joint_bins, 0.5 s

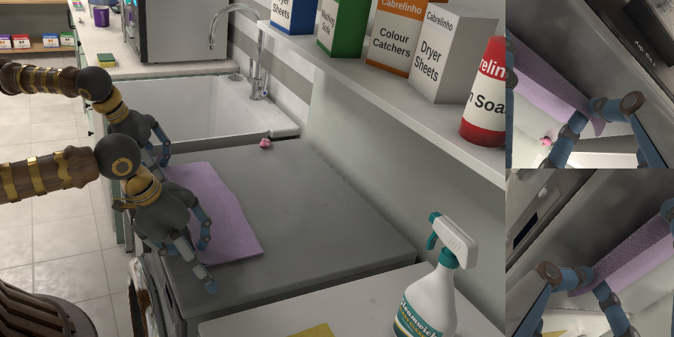R joints -33 -26 34 118 13 -66 3, 508 -341 887, 50 0 -87, 87 0 50, 2, tips 0 -7 176, 116 -1 177, 0 14 178, -116 0 177. L joints -77 -14 31 112 -15 -79 48, 509 13 889, 50 -1 -87, -87 0 -50, 2, tips 0 8 175, 124 1 174, 1 -14 176, -115 0 177. Torso joints 569. Camera 290 -1056 1540, 37 78 -51, 92 -38 8

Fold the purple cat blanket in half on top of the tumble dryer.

128 127 128 129 128 128 128 43 128 95 140 148 128 116 128 169 147 109 128 116 128 128 127 129 128 127 129 50 128 161 140 137 128 121 127 90 145 108 128 116 128
